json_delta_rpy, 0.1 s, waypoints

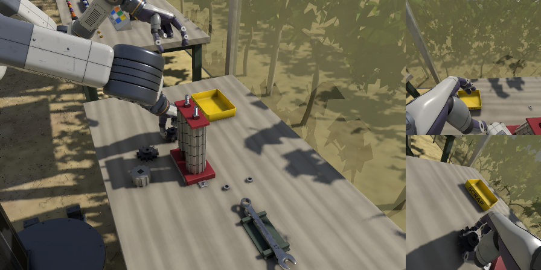R 536 -37 22, 0 0 -100, 92 39 0, 33, tips 15 13 125, 15 77 125, 6 45 63, -10 42 56, -22 42 51. L 574 40 291, 15 -56 -82, -97 -26 0, 72, tips 15 -3 124, 24 -90 125, 6 -90 125, -10 -40 66, -21 -39 60. Base. Camera 274 -877 677, 32 73 -61, 92 -40 1

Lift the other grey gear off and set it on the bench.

{"right": {"position": {"x": 0.0, "y": -0.1, "z": -7.8}, "rotation": {"roll": 0.0, "pitch": -0.2, "yaw": 0.0}, "grip": 0.19, "thumb": {"thumb_x": 0.6, "thumb_y": 16.2, "thumb_z": -2.2}, "index": {"index_x": 2.3, "index_y": -16.5, "index_z": -2.9}, "middle": {"middle_x": 0.0, "middle_y": 0.1, "middle_z": 0.0}, "ring": {"ring_x": 0.7, "ring_y": -0.4, "ring_z": 0.5}, "little": {"little_x": 0.8, "little_y": -1.2, "little_z": 1.2}}, "left": {"position": {"x": -0.7, "y": -0.2, "z": -0.2}, "thumb": {"thumb_x": 0.1, "thumb_y": 0.2, "thumb_z": 0.0}, "index": {"index_x": -0.9, "index_y": -0.1, "index_z": 0.0}, "middle": {"middle_x": 0.0, "middle_y": 1.0, "middle_z": 0.0}, "ring": {"ring_x": -0.1, "ring_y": -0.1, "ring_z": -1.8}, "little": {"little_x": 0.3, "little_y": 0.0, "little_z": 0.1}}, "base": {"forward": 0.0, "left": 0.5, "turn_left": 0.0}}
